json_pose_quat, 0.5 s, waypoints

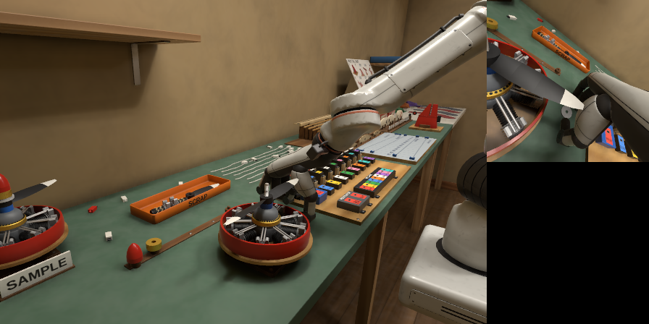R 442 227 -10, 0 0 -100, 100 -10 0, 24, tips 23 35 155, 24 99 156, 8 61 105, -14 57 94, -30 56 85. Base. Camera 111 821 334, 59 -76 -29, -79 -62 1
{"arm": {"position": [0.442, 0.227, -0.010], "rotation": [0.000, 0.741, 0.672, -0.003], "gripper": 0.024, "thumb": [0.023, 0.035, 0.155], "index": [0.024, 0.099, 0.156], "middle": [0.008, 0.061, 0.105], "ring": [-0.014, 0.057, 0.094], "little": [-0.030, 0.056, 0.085]}, "base": [0.000, 0.000, 0.000]}

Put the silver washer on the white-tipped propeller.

{"arm": {"position": [0.442, 0.226, -0.010], "rotation": [0.000, 0.741, 0.671, -0.002], "gripper": 0.014, "thumb": [0.024, 0.044, 0.154], "index": [0.025, 0.091, 0.156], "middle": [0.009, 0.061, 0.106], "little": [-0.030, 0.056, 0.084]}}
